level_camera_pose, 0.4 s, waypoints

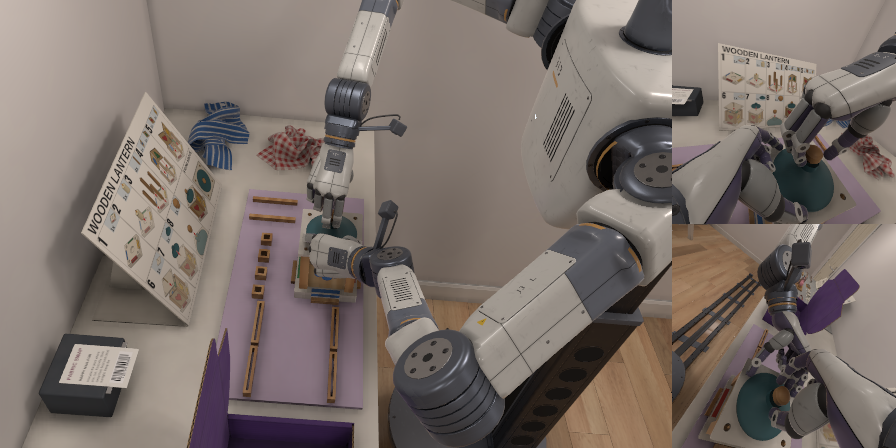R 63 792 786, -1 100 1, -21 0 -98, 32, tips 15 23 124, 23 70 125, 7 71 125, -10 41 65, -21 40 59. L 60 832 750, 4 64 76, 100 1 -7, 56, tips 15 2 124, 15 -95 125, 7 -43 74, -10 -40 66, -22 -39 59. Base. Camera 997, 6 72 69, 100 -8 0
R516698447499600501479500402032t500500500i500500500m500500500r500500500l500500500 L515708438504564576600501493056t500500500i500500500m500500500r500500500l500500500 B500500500

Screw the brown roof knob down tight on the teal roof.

R516698447500600500534500406033l500499501 L515711437504564576600501493056l500500499
